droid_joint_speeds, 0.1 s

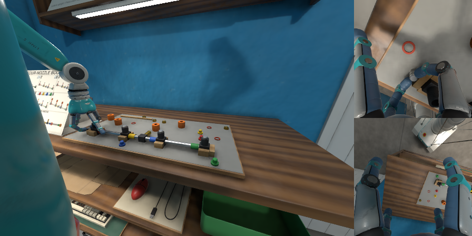R joints 123 34 -79 77 123 -98 -19, 418 -21 360, 0 0 -100, 0 100 0, 126, tips 0 -73 123, 72 0 123, 0 72 123, -72 0 123. L joints 62 126 -107 112 -75 45 10, 177 633 29, 0 1 -100, 93 36 0, 11, tips 0 12 111, 92 0 112, 0 -12 111, -92 0 112. Torso joints 415. Base. Head 47 19. Camera 140 68 229, 64 69 -33, 73 -68 0

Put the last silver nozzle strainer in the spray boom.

[0.00, 0.00, 0.00, 0.00, 0.00, 0.00, 0.00, 0.00, 0.000, 0.000, 0.000, 0.000, 0.000, 0.000, 0.000, 0.000, 0.000, 0.000, 0.000, 0.000, 0.00, 0.00, 0.00, 0.00, 0.00, 0.00, 0.00, 1.00, 0.000, 0.000, 0.000, -0.030, 0.000, 0.020, 0.000, 0.000, 0.000, 0.030, 0.000, 0.020, 0.000, 0.000, 0.000, 0.00, 0.00, 0.00]
